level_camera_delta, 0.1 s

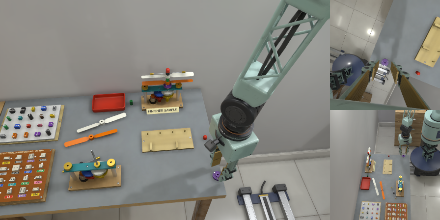R 190 818 414, 0 100 0, -35 0 94, 48. Base. Camera 879, 0 78 63, 100 -1 0

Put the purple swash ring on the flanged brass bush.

R500511500500497500500 B500500500
